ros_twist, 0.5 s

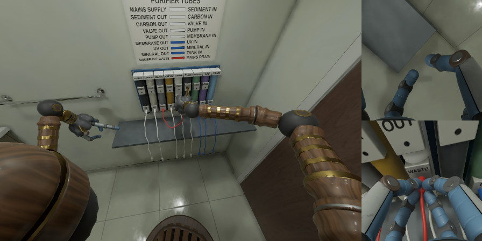R 821 222 1075, 79 46 -41, -6 -60 -79, 8, tips 0 -12 178, 13 2 178, 0 15 178, -15 1 178. L 470 671 978, 33 -13 -94, -91 -32 -27, 24, tips 0 22 179, 146 0 158, 0 -22 179, -146 0 157. Base. Head 15 44. Camera 115 25 1586, 69 19 -70, 26 -97 0

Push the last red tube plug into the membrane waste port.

right_twist: {linear: {x: 0.000, y: 0.000, z: 0.000}, angular: {x: 0.00, y: 0.00, z: 0.00}}
right_gripper: {position: 0.014}
right_thumb: {thumb_x: 0.000, thumb_y: -0.039, thumb_z: 0.023}
right_index: {index_x: 0.059, index_y: 0.003, index_z: 0.036}
right_middle: {middle_x: -0.001, middle_y: 0.064, middle_z: 0.038}
right_ring: {ring_x: -0.060, ring_y: 0.000, ring_z: 0.036}
left_twist: {linear: {x: 0.000, y: 0.000, z: 0.000}, angular: {x: 0.00, y: 0.00, z: 0.00}}
left_gripper: {position: 0.024}
left_thumb: {thumb_x: 0.000, thumb_y: 0.000, thumb_z: 0.000}
left_index: {index_x: 0.000, index_y: 0.000, index_z: 0.000}
left_middle: {middle_x: 0.000, middle_y: 0.000, middle_z: 0.000}
left_ring: {ring_x: 0.000, ring_y: 0.000, ring_z: 0.000}
cmd_vel: {linear: {x: -0.001, y: -0.001}, angular: {z: -0.002}}
head: {pan: 0.00, tilt: 0.00}
